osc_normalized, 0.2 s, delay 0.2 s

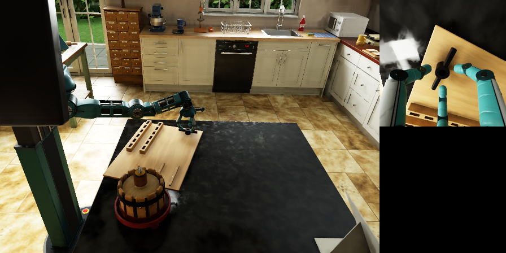R 662 273 55, 0 0 -100, -27 -96 0, 54, tips 0 -35 152, 31 18 152, -31 18 152. Base. Camera 754 -1160 952, -5 85 -53, 100 7 2

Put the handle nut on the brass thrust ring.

[0.001, 0.001, -0.023, 0.000, 0.000, 0.000, 0.27, 0.000, 0.000, 0.000, 0.000, 0.000, 0.000, 0.000, 0.000, 0.000, 0.000, 0.000, 0.000]
